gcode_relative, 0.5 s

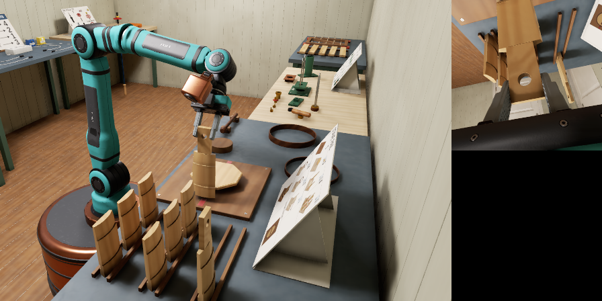R 637 -183 1046, 7 -64 -76, 99 12 0, 42. Base. Camera 1103 -1052 1489, -37 81 -45, 91 42 2

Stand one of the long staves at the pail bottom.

G91 G1 X-1.3 Y18.3 Z-16.1 A0.4 B-0.2 C-0.5 S31.7
